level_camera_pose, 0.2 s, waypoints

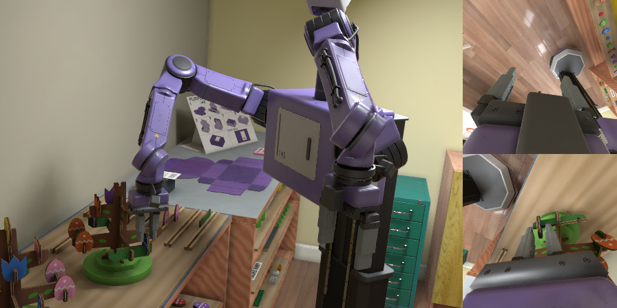R -185 623 1378, -3 100 4, -88 -1 -47, 24. L 218 411 897, 0 100 0, -44 0 90, 94. Base. Camera 1560, 2 27 96, 100 -6 0
R454656594497600504412499453024 L554603474500600500456500590094 B500500500

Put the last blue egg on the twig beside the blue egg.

R455650595497600504412499453024
